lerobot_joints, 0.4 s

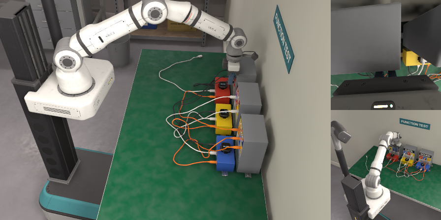R joints -18 57 63 0 61 10, 718 217 125, 0 0 -100, 14 -99 0, 9. Torso joints 540. Base. Camera 719 -1058 1090, -17 71 -68, 97 23 0
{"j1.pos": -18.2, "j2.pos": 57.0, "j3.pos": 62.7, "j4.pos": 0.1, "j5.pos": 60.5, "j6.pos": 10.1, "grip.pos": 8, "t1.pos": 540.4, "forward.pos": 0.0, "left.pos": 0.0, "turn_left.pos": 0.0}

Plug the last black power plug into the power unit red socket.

{"j1.pos": -18.1, "j2.pos": 58.3, "j3.pos": 60.2, "j4.pos": -0.4, "j5.pos": 59.1, "j6.pos": 10.4, "grip.pos": 0, "t1.pos": 540.3, "forward.pos": 0.0, "left.pos": 0.0, "turn_left.pos": 0.0}
